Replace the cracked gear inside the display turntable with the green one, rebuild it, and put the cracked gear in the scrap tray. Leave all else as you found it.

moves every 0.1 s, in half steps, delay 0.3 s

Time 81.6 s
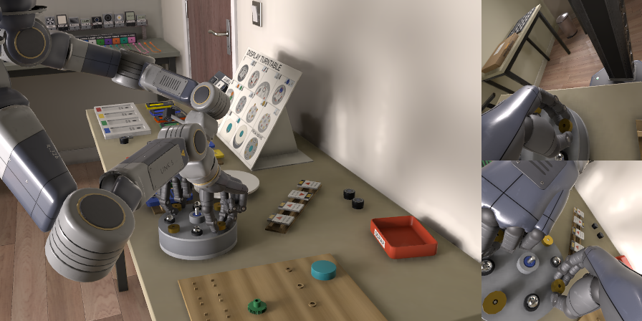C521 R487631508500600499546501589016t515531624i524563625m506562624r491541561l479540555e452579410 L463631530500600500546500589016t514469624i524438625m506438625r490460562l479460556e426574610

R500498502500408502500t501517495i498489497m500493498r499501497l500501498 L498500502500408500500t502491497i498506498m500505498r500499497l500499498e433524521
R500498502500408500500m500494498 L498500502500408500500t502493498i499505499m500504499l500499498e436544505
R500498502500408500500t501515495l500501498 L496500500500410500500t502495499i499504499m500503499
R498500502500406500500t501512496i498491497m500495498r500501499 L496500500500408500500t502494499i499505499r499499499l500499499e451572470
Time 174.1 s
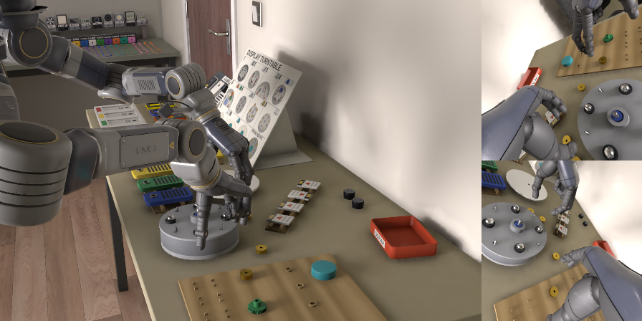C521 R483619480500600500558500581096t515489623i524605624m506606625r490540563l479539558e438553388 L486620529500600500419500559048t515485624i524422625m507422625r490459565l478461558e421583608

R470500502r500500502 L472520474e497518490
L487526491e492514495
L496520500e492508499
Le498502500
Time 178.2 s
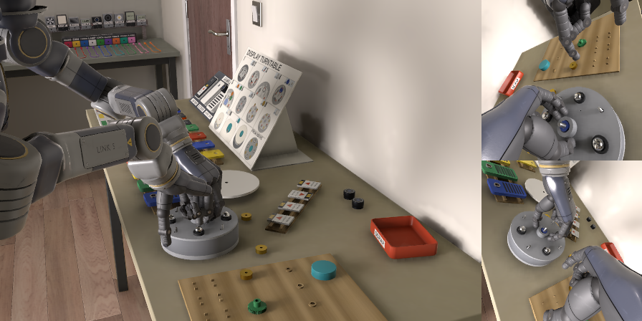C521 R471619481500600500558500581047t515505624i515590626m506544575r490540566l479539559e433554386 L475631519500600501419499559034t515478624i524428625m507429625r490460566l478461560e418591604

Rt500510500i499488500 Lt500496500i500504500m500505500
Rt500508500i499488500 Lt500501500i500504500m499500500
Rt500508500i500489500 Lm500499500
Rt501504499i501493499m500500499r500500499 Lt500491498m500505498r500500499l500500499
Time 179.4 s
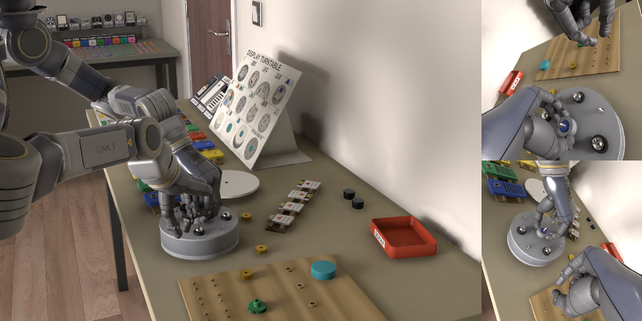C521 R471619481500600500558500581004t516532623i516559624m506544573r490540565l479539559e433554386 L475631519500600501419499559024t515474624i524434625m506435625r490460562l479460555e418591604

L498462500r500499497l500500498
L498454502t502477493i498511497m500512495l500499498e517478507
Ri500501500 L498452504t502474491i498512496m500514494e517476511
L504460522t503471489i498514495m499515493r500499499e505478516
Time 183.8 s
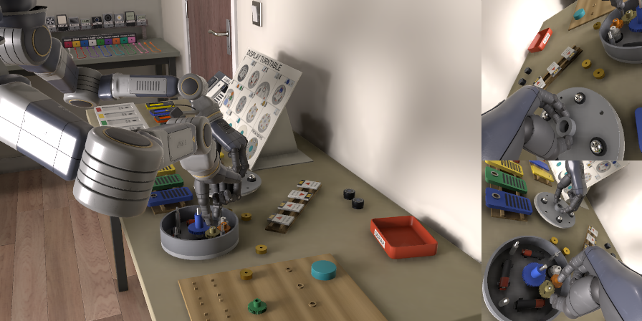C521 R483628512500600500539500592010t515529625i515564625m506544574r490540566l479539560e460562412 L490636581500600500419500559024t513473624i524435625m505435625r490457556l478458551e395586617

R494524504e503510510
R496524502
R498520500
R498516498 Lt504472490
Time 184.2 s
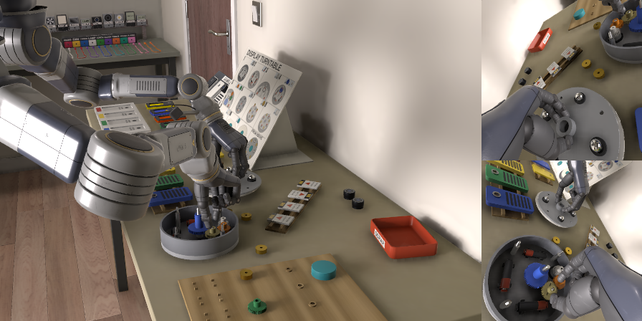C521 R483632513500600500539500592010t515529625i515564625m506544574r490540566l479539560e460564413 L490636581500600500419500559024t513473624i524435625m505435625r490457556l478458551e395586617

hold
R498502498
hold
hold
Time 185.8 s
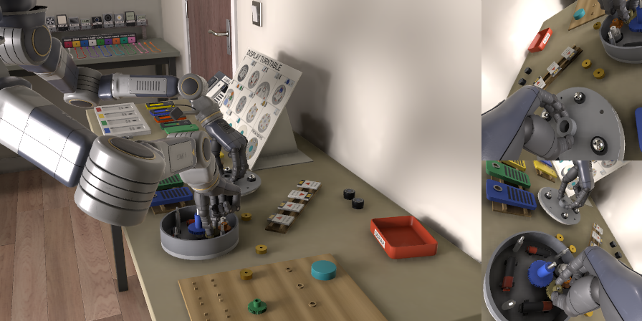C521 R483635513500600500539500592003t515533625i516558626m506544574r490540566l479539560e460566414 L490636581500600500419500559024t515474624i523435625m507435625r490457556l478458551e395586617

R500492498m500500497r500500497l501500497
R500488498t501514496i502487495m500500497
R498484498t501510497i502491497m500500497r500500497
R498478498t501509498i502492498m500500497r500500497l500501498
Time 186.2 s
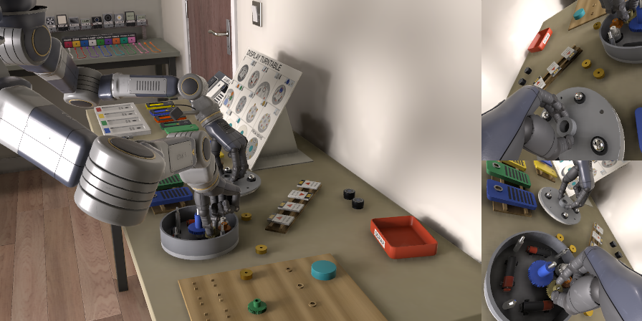C521 R483635513500600500539500592003t515534625i516559626m506544570r490540562l479539556e460566414 L490636581500600500419499559024t515474624i523435625m507435625r490457556l478458551e395586617

R498468500m500500497r500501498
R500458500
R504450498r499502499l500501500e508466497
R522452494500504500500e508464497
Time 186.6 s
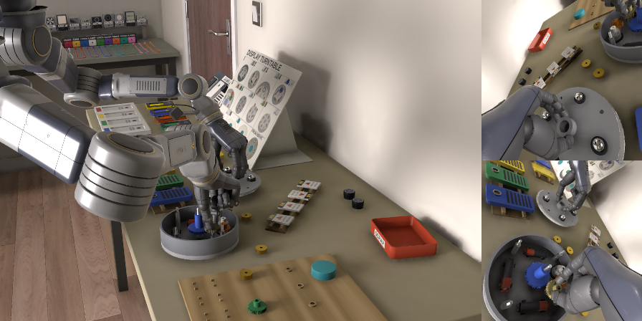C521 R483630513500600500539500592002t515535625i516560627m506544567r490540559l479540553e460564413 L490636581500600500419499559024t515474624i523435625m507435625r490457556l478458551e395586617

R549462490500508500500e506476502
R575478486500512500500e506486506
R591490483500514500500e507496509
R597496480500516500500e509502517
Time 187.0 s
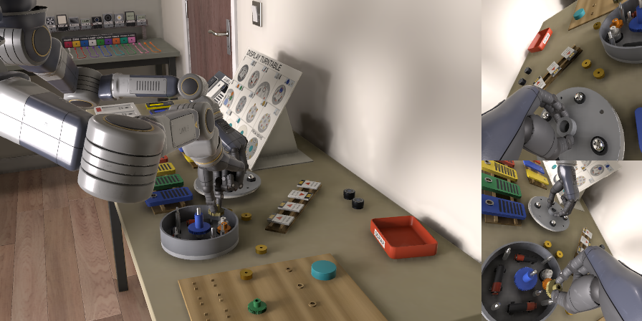C521 R489620512500600500542500591002t515535625i517560627m506544566r490542558l479541553e462557412 L490636581500600500419500559024t515474624i523435625m507435625r490457556l478458551e395586617

R597500480500516500500i501490497e510506519
R591510483500514498500t501510497i501489496e512514527
R581526484500514498500t501511497i501488496m500500499r500501499l500500499e510518527
R561544487502510498500t501513496i501486495m500501498r500501498l500501498e508526527
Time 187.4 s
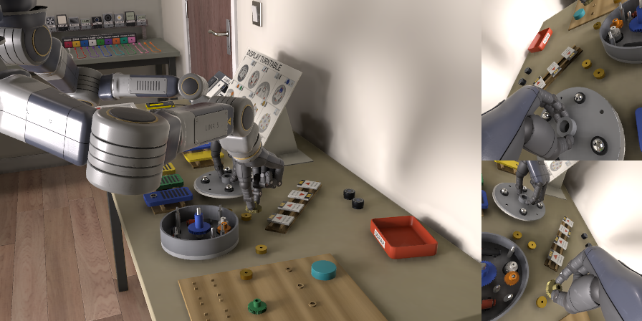C521 R510619508499600500552501586002t515535625i517560627m506544566r490542558l479541553e464557416 L490636581500600500419499559024t515474624i523435625m507435625r490457556l478458551e395586617

R533564491502506500500t501514496i502485495
R514574495t501515495i503484494m500501498
R502570498
R498552498t501511496i502488496
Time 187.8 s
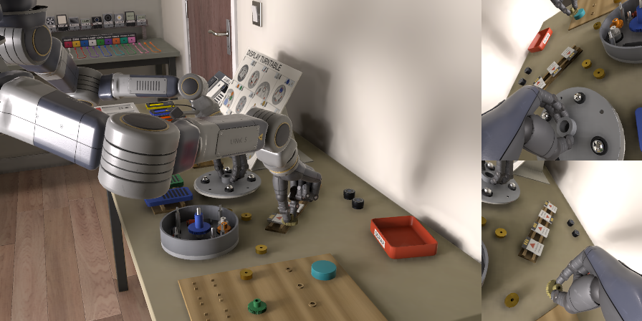C521 R523629505499600500558500581003t515534625i515559626m506545564r490543557l478542552e465563421 L490636581500600500419500559024t515474624i523435625m507435625r490457556l478458551e395586617

R496534500t501508497i501491497m500499500e499514510
R498518500m500499501r500500501l501499501
R498506500500500498500t500508498m500499502
Rt500510497
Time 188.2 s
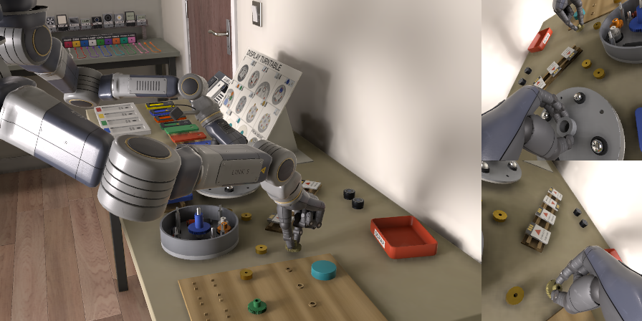C521 R524641505499600500558500581003t515534625i516559626m506545563r490543556l478542551e464570424 L490636581500600500419499559024t515474624i523435625m507435625r490457556l478458551e395586617

Rt500511497i501490497
Rt500512496i501489496m500500499
R498500498t500511497i501490497m500501500
R498498496t500505498i501496498m500499503r500500502l500500502
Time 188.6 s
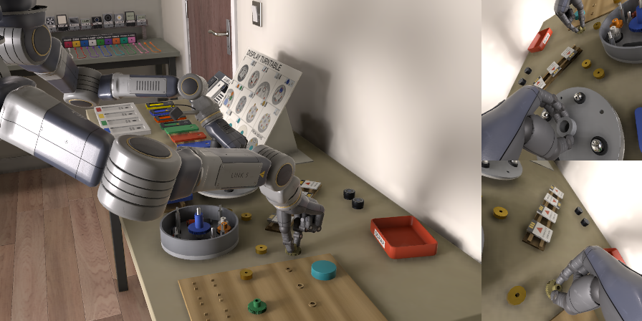C521 R524642506500600500558500581003t515534625i516559626m506544565r490543557l479541552e464570424 L490636581500600500419500559024t515474624i523435625m507435625r490457556l478458551e395586617

Rt500498499i500503499m500499504r500498506l500499503
R498498498t500495500i500506500m500499508r500496506l501498506 Lt504471489i499513496m498515494
R498486500t500494500i499506500r500498506l501499505
R496470500m500500505r500499503l500499504
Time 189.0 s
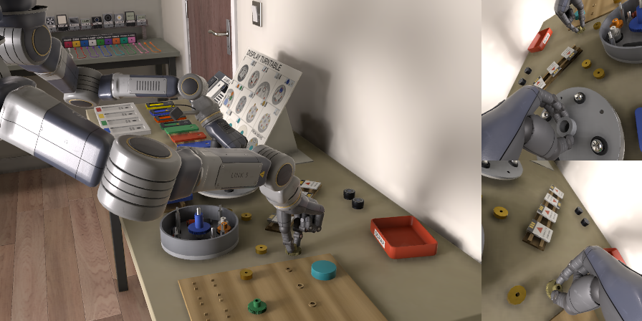C521 R524642505500600500558500581003t515534624i516560626m506544567r490542560l478541554e464570424 L490636581500600500419499559024t515474624i523435625m507435625r490457556l478458551e395586617

R493456491t500498500i500501500l500500502
R490446475500498500500r500501501
R482452451500494500500t500501500
R472466426500490500500e469486436
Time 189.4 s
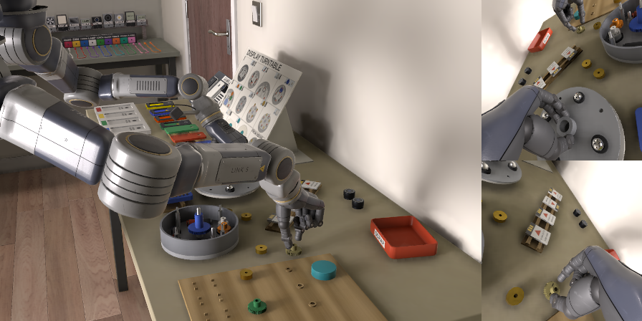C521 R523637505500600500558500581011t515528624i515565626m506543574r490540565l479539559e464567422 L490636581500600500419500559024t515473624i524434625m505435625r490457556l478458551e395586617

R465482409500488502500e454494427
R462494401500488502500e444506428
R462498401500488500500e439512435
R460500401500488500500e435512441
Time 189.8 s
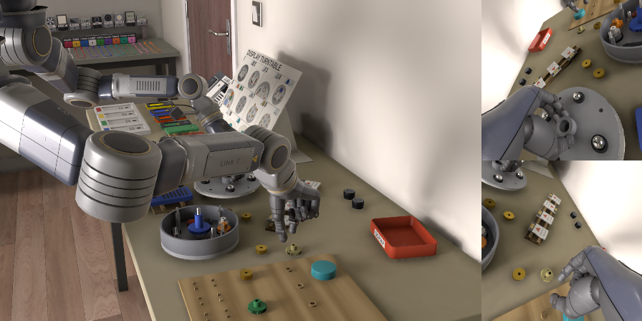C521 R518629490500600500553500585010t515529624i516565626m506543574r490540566l479539560e457564408 L490636581500600500419500559024t516473624i524434625m505435625r490457556l478458551e395586617

R462500403500488500500e436512449
R462502405500486502500e436514457
R467502414500488502500e445510466
R475506434500492500500
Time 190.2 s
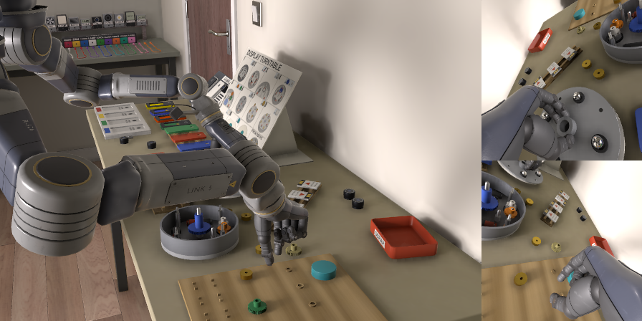C521 R510629469501600500545499589010t515529624i516565626m506543574r490540566l479539560e442566394 L490636581500600500419500559024t516473624i524434625m505435625r490457556l478458551e395586617

R483514459498494500500 Lt502472489i498514495
R493522483
R498520496
hold
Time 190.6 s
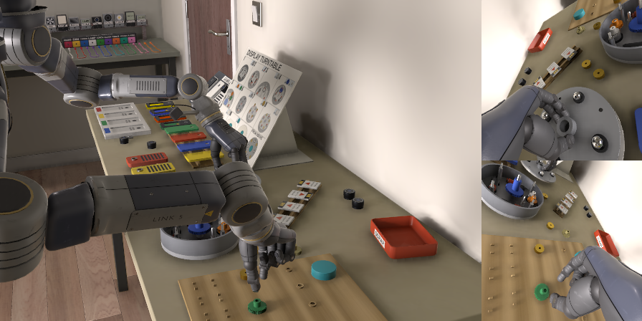C521 R504631454500600500539500592010t515529624i516565626m506543574r490540566l479539560e431569389 L490635581500600500419500559024t516473624i524434625m505435625r490457556l478458551e395586617

hold
hold
hold
R497506510
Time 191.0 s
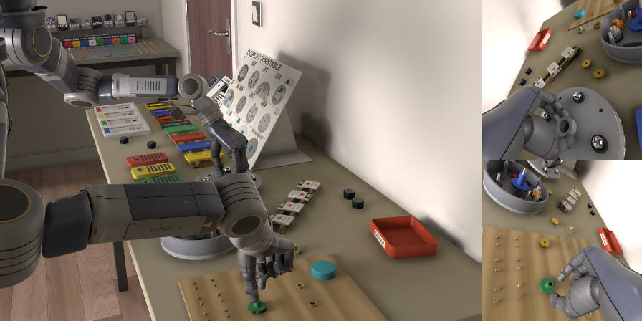C521 R504633454500600500539500592010t515529624i516565626m506543574r490540566l479539560e431570389 L490636581500600500419500559024t515474624i524435625m505435625r490457556l478458551e395586617

R495514518
R495522516
R496528506
R498526500e502510506 Lt501471490
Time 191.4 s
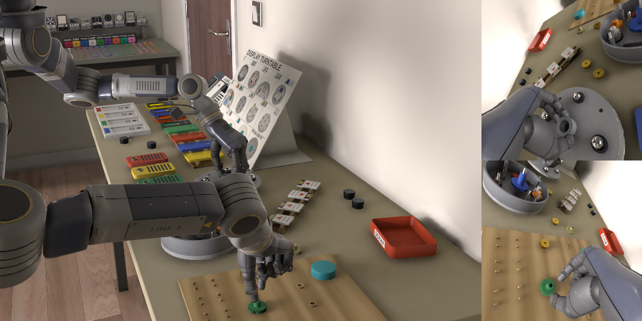C521 R504635456500600500539500592010t515529624i516565626m506543574r490540566l479539560e432571390 L490636581500600500419500559024t515474624i524435625m505435625r490457556l478458551e395586617

R498518500
R498508500
hold
hold
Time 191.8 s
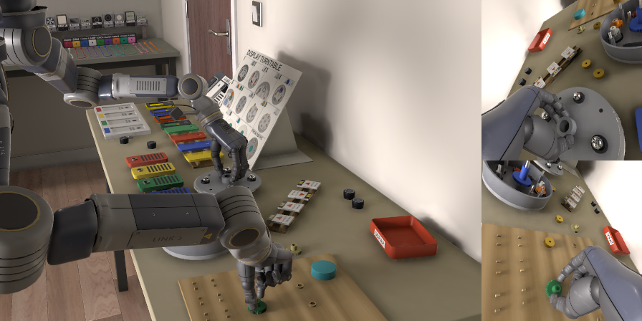C521 R504640457500600500539500592010t515529624i516565626m506543574r490540566l479539560e432573391 L490636581500600500419500559024t514474624i524435625m505435625r490457556l478458551e395586617

hold
Rt500504500i500494500
hold
Rt500504500i500494500
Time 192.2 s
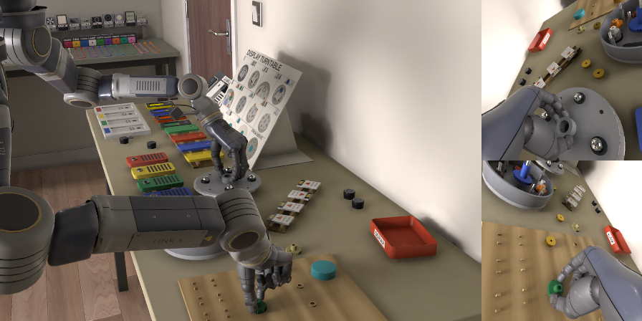C521 R504641457500600500539500592010t515529624i516565626m506543574r490540566l479539560e432574391 L490636581500600500419500559024t514474624i524435625m505435625r490457556l478458551e395586617

R498500498t500505500i500500499
Rt500502500i501496499
Rt500506498i501491497m500500499r500500499l500500499
Rt501510496i502486496m500500497r500500497l501500497
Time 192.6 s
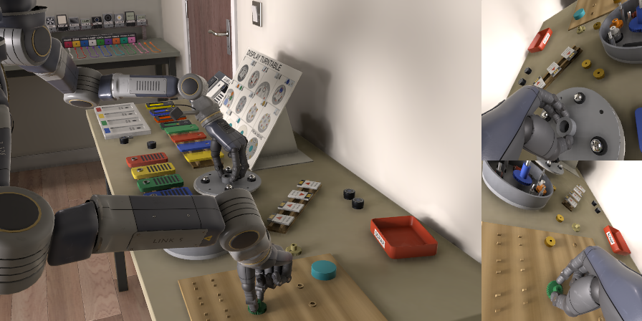C521 R504641457500600500539500592005t515532625i515561626m506543574r490540566l479539560e432574391 L490636581500600500419500559024t514474624i524435625m505435625r490457556l478458551e395586617

Rt501512496i502486495
R498494500t501512496m500500497r500500497
R498484500m500500497r500500497l501500497
R498466498t501508497i502491497m500500497
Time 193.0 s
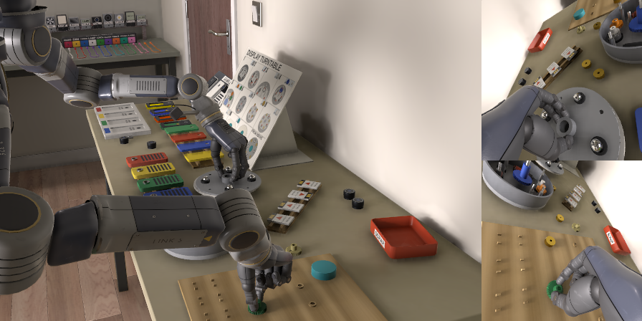C521 R504641457500600500539500592004t515533624i516559625m507544572r490540564l479539557e432574391 L490636581500600500419500559024t514474624i524435625m505435625r490457556l478458551e395586617

R498448498t500505499i501494499m500500497r500500497
R496432506m500500497r500501497l500501498e507462489
R493422515m500500497e511452489
R485432535 Lt504471490i498513496m500516493
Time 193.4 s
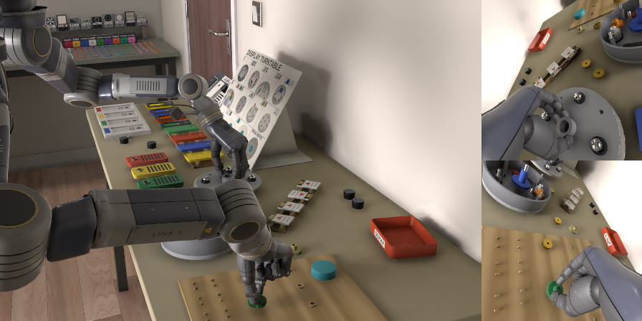C521 R504634456500600500539500592004t515532624i516559626m507544568r490540561l479539555e432571390 L490636581500600500419499559024t514474624i524435625m505435625r490457556l478458551e395586617

R473452566
R465472589e535478515
R460488599e544480523
R458496602e551486532
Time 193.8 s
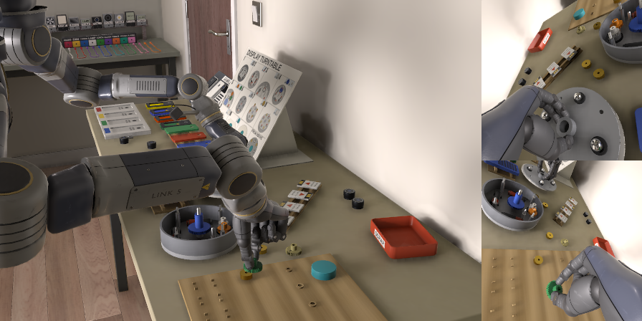C521 R501620465500600500539500592004t515532624i516558626m507544566r490541559l479540553e435562389 L490636581500600500419499559024t514474624i523435625m506435625r490457556l478458551e395586617

R458498604e555494542
R458498604e558494548
R458500604e561496557
R462504597e557504564
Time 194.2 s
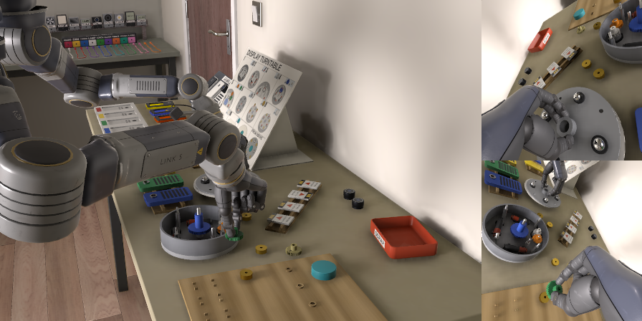C521 R492619487500600499538501592004t515532624i516558626m507544565r490541559l479540553e446559395 L490636581500600500419499559024t515474624i523435625m506435625r490457556l478458551e395586617

R465510587e547514562
R471518562e532518550
R484524531e514520529
R495520510e505512512
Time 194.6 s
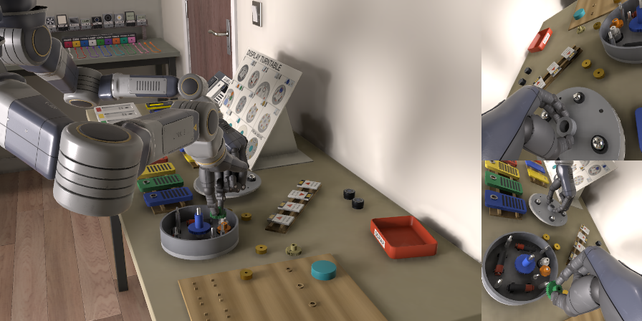C521 R485620509500600499538501592004t515532624i516558626m507544565r490541559l479540553e458559408 L490636581500600500419500559024t515474624i523435625m506435625r490457556l478458551e395586617

R498510500e500506502
hold
hold
hold
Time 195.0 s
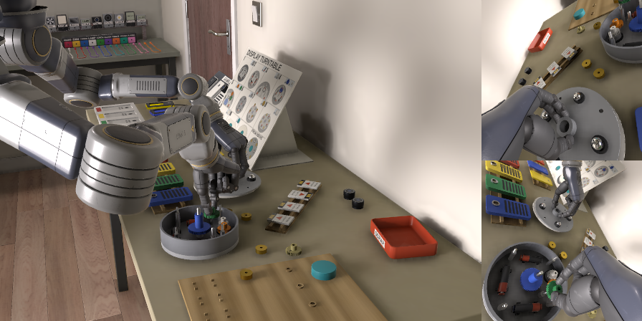C521 R483624513500600500539500592004t515532624i516558626m507544565r490541559l479540553e460562412 L490636581500600500419499559024t515474624i523435625m506435625r490457556l478458551e395586617

hold
hold
R500500500
R500504502
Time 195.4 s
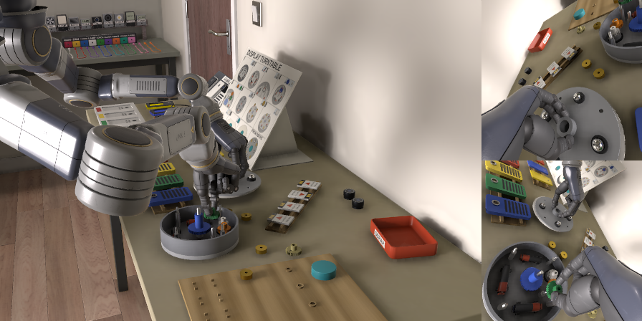C521 R483624513500600500539500592004t515532624i516558626m507544565r490541559l479540553e460562412 L490636581500600500419500559024t515474624i523435625m506435625r490457556l478458551e395586617

R498508502
R496510500
R498510498
R498512498
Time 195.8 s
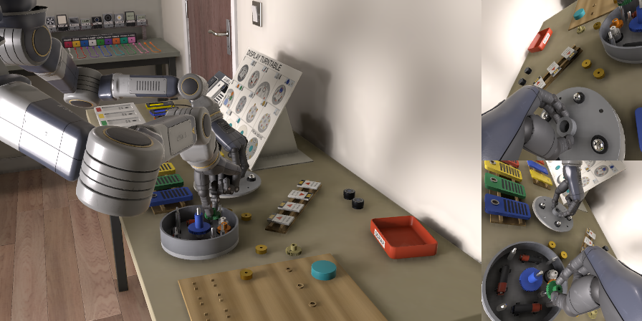C521 R483625514500600500539500592004t515532624i516558626m507544565r490541559l479540553e461563413 L490636581500600500419500559024t515474624i523435625m506435625r490457556l478458551e395586617

R498512498
R498510498
R498510498
R498510498
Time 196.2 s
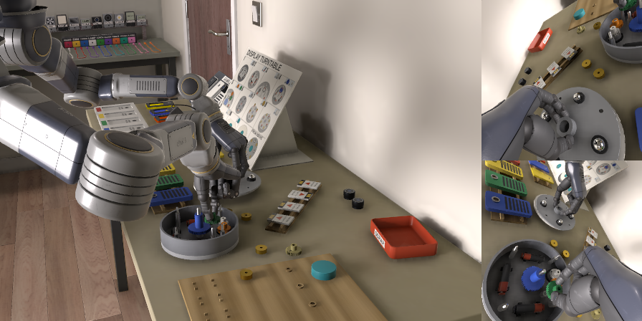C521 R483628514500600500539500592004t515532624i516558626m507544565r490541559l479540553e460564413 L490636581500600500419500559024t515474624i523435625m506435625r490457556l478458551e395586617

R498510498
R498510498
R498510498
R498510498
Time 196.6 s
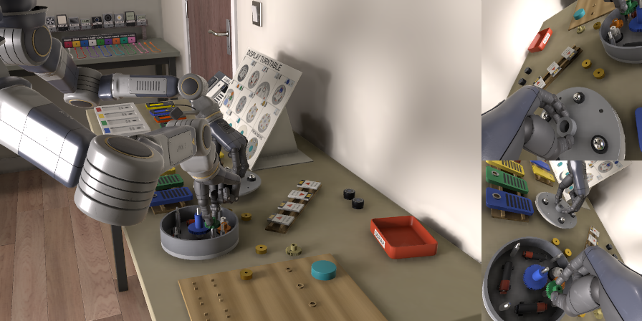C521 R483630514500600500539500592004t515532624i516558626m507544565r490541559l479540553e460566413 L490636581500600500419500559024t515474624i523435625m506435625r490457556l478458551e395586617

R498510500
R498510500
R498510498
R500510498
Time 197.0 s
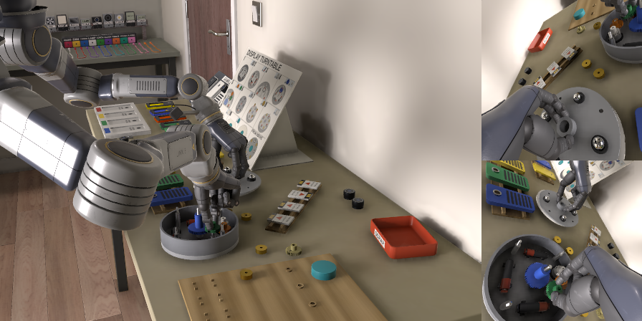C521 R483633513500600500539500592004t515532624i516558626m507544565r490541559l479540553e459568413 L490636581500600500419500559024t515474624i523435625m506435625r490457556l478458551e395586617

R500510498
R498506500 Lt502471489
hold
R498502498i501494497r499501500
